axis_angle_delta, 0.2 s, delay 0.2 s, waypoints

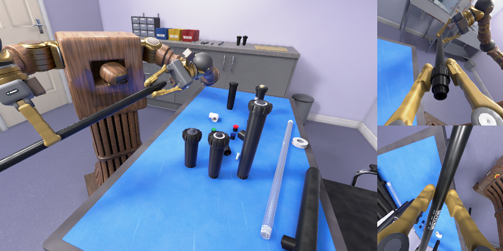R 555 -224 180, 32 30 -90, -93 -9 -36, 20. L 510 40 236, 17 -96 -23, -62 -29 73, 22. Camera 999 -163 418, -71 49 -50, 54 84 4

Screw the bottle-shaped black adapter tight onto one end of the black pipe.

right position: -0.1 -0.2 0.0; rotation: -0.91 -0.28 0.31 0.5; gripper: 0.0
left position: 0.0 0.2 0.1; rotation: 0.88 0.46 0.09 0.3; gripper: 4.0
